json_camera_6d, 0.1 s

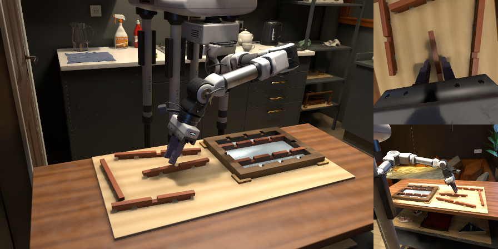R -50 101 973, -40 89 20, -42 -37 83, 28. Base. Camera 544, 3 -92 -40
{"arm": {"position": [-0.050, 0.101, 0.973], "rotation": [-0.812, -0.252, -0.527, -0.421, -0.373, 0.827], "gripper": 0.028}, "base": [0.000, 0.000, 0.000]}

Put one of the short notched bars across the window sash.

{"arm": {"position": [-0.049, 0.117, 0.980], "rotation": [-0.812, -0.251, -0.527, -0.421, -0.373, 0.827], "gripper": 0.028}, "base": [0.000, 0.000, 0.000]}
